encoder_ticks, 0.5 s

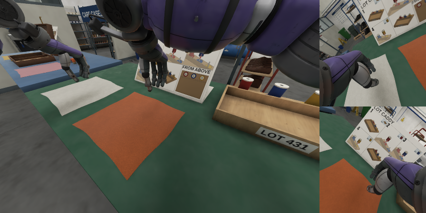R joints 151 7 -86 88 -106 103 -84, 565 58 110, 0 0 -100, 94 -33 0, 24, tips 15 27 124, 21 66 125, 4 66 125, -12 67 122. L joints 136 63 -70 80 88 -79 1, 626 361 105, 0 0 -100, -96 29 0, 24, tips 15 -27 125, 21 -66 125, 4 -66 125, -12 -67 122. Torso joints 198. Base. Camera 234 7 270, 80 6 -60, 8 -100 0
3765,2126,1074,3049,840,3225,1089,24,15,27,124,21,66,125,4,66,125,-12,67,122,3601,2763,1253,2964,3052,1149,2056,24,15,-27,125,21,-66,125,4,-66,125,-12,-67,122,198,0,0,2048

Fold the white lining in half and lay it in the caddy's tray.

3797,1967,1031,2890,870,3171,1080,24,15,28,125,21,66,125,4,66,126,-12,67,122,3602,2763,1253,2964,3052,1148,2056,24,15,-27,124,21,-66,125,4,-67,125,-12,-67,122,197,0,0,2048
